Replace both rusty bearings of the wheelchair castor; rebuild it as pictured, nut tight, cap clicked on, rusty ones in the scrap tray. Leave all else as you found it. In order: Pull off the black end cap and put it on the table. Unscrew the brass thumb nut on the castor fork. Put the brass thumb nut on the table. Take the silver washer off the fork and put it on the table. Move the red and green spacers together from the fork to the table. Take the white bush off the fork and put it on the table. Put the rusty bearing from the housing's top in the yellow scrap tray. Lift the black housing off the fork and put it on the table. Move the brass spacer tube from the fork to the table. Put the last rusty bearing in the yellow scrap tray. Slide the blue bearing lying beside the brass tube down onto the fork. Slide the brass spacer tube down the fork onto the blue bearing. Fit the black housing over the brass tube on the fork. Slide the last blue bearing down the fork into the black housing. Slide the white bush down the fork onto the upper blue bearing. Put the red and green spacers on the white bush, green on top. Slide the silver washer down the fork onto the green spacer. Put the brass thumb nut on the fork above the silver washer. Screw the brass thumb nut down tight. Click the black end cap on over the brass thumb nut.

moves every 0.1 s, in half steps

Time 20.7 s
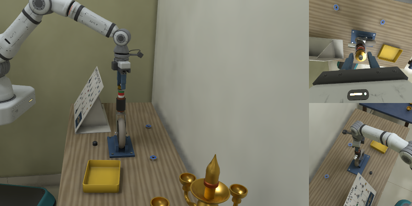C520 R466613597500600500536500407043e379523603

R500498500500538500460
R498498501500518500460
R500500500500506500467
hold
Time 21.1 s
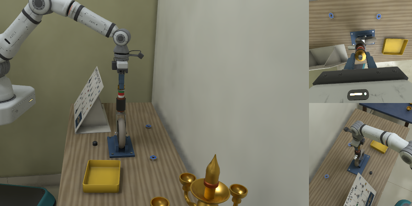C520 R466613597500600500519500402033e378523603

hold
hold
hold
R500500500500476500500
R500500500500450500500
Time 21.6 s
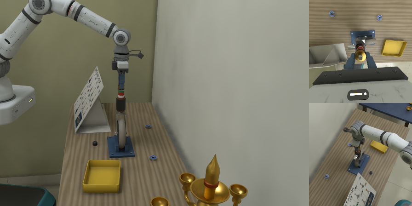C520 R466613597500600500529500404033e379523603

R500500500500420500500
R500500500500398500500
R500500500500386500500
R500500500498384501500
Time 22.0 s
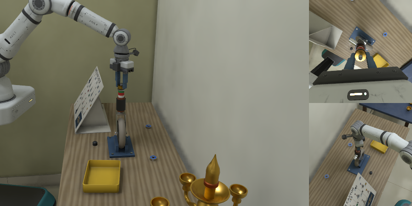C520 R466613596500600500578501438033e379523602

R500500500497382499500
R501500502499382498500
R501500502500382500500
R499500503500384500500
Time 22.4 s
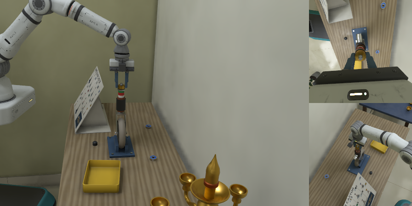C520 R466613596500600500597501525033e379523603

R498500501499384498500
R498500501499382498500
R498500501500382500500
R498500501498384501500
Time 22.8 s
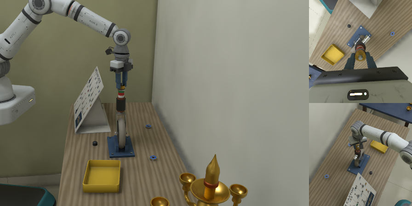C520 R466613597500600500547500588033e378523603

R498500501498384501500
R498500501498382501500
R498500501498382501500
R498500501498382501500
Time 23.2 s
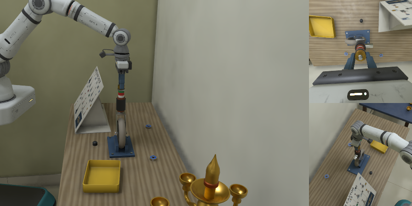C520 R466613597500600501468499595033e378522602

R498500501498384501500
R498500501497384499500
R498500501497382499500
R498500501497382499500
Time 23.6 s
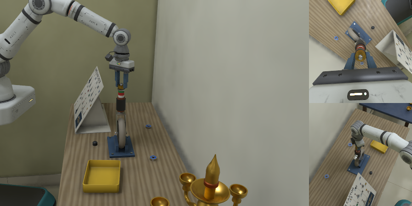C520 R466613597500600501413500550033e378523602

R500500500497382499500
R500500500497382499500
R500500500499384498500
R500500500499384498500
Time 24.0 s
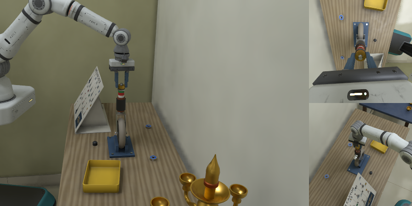C520 R466613597500600500408500461033e379523603

R500500500499382498500
R500500500499386498500
R500500500500408500500
R500500500500436500510
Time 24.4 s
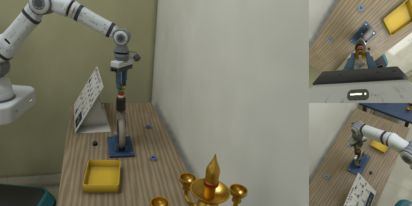C520 R466613597500600500456500410033e378523603

R500500500500464500500
R500500500500482500500
hold
hold
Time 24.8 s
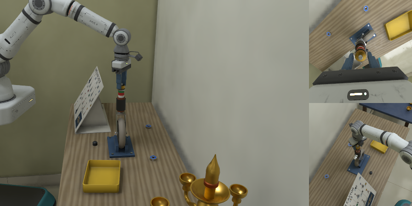C520 R466613597500600500467500405043e379523603

hold
hold
R500498500500522500500
R500498500500550500500
R500500500500580500500
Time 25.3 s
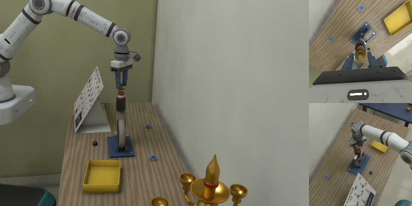C520 R466613597500600500447500415043e379523603

R500500500500602500500
R498500501500614500500
R498500501502618499500
R500500500502618499500
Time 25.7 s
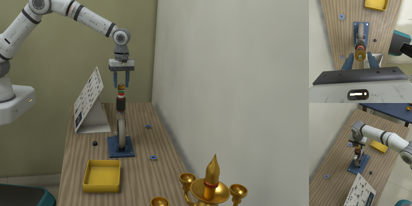C520 R466613597500600500402500479043e378522603

R500498500500616500500
R500498500500616500500
R500500500500616500500
R500500500502618499500
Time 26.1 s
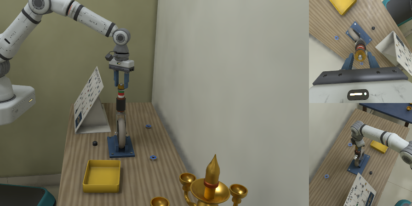C520 R466613597500600500418500557043e378522603

R500500500502618499500
R500498500502618499500
R500498500503616501500
R500500500503616501500
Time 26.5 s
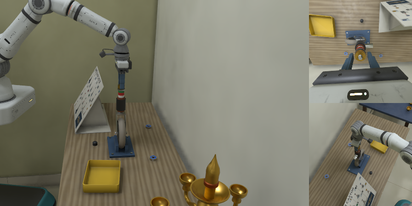C520 R466612597500600500486500599043e378522603

R500500500501616502500
R498500501500618500500
R498500501500618500500
R498500501502616499500
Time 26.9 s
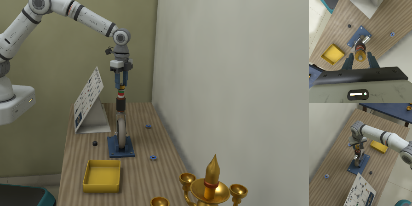C520 R466613597500600500563500578043e378522603

R500500500502616499500
R500500500500616500500
R500500500500618500500
R500498500502618499500
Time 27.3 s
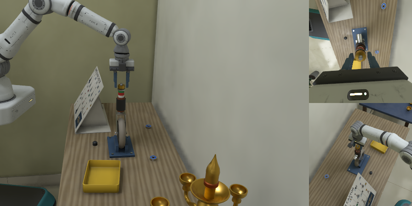C520 R466613597500600500600500507043e378523603

R499498498502618499500
R499498498502616499500
R500500500500616500500
R500500500500616500500
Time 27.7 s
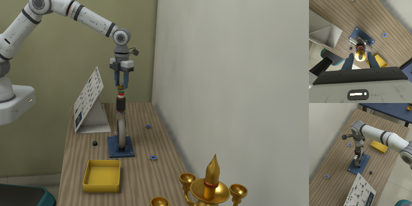C520 R466613597500600500573500432043e378522603

R500500500502612499500
R498500501502592499500
R498500501500566500460
R500500500500538500460
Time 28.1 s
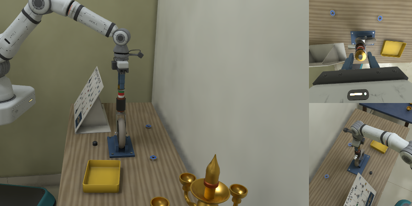C520 R466613597500600500527500404043e378522603

R500500500500518500460
R500498500500506500460
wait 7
R499496503
hold
hold
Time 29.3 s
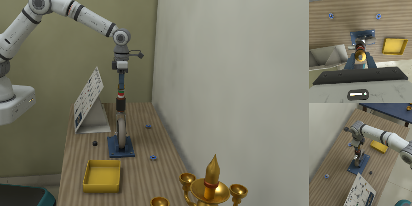C520 R466613597500600500519500402033e378522603

R499496503500476500500
R499496503500450500500
R499496503500418500500
R499496503500396500500
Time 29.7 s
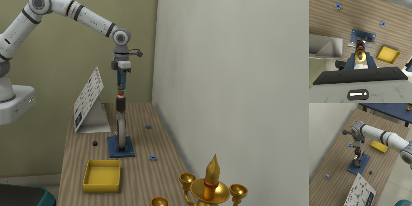C520 R466613597500600500556500417033e378522603

R499496503498384501500
R499496503498382501500
R499496503498382501500
R499496503499382498500
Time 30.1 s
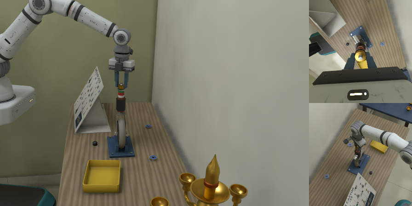C520 R466613597499600500599500484033e379523603

R499496503500382500500
R499496503500382500500
R499496503500380500500
R499496503500380500500
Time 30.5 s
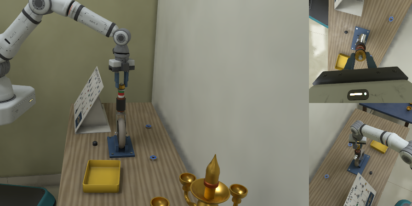C520 R466613597500600500579500562033e378523603

R499496503499382498500
R499496503499382498500
R498496501498382501500
R498496501498380501500
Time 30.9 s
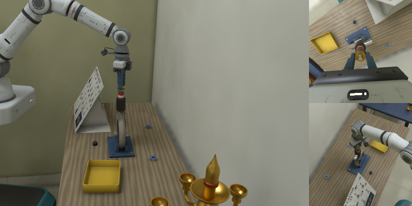C520 R466613597500600500509500600033e378522603

R498496501498380501500
R498496501498382501500
R498496501497384499500
R498496501497384499500
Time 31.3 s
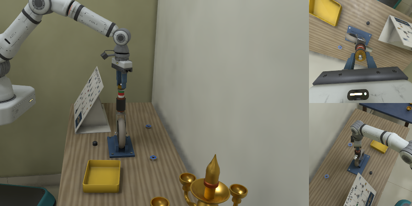C520 R466612597500600500432500574033e378522603

R498496501497382499500
R498496501497382499500
R498496501499382498500
R498496501499384498500
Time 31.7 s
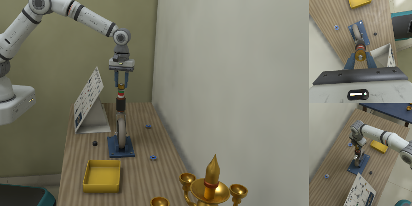C520 R466612597500600500400500500033e378522603

R498496501499384498500
R498496501499382498500
R498496501499382498500
R498496501499386498500
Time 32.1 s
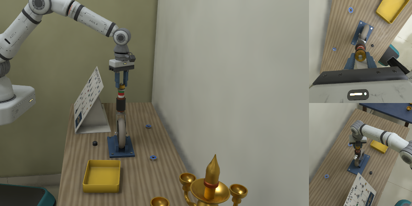C520 R466612597500600500432500427033e378522603

R498496501499408498500
R498496501500436500510
R498496501500464500500
R498496501500482500500
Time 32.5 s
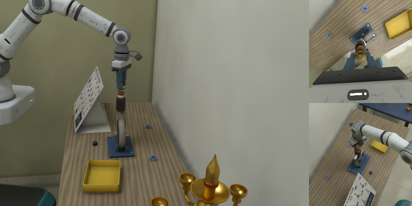C520 R466612597500600500466500406040e378522603

hold
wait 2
R500500500
hold
hold
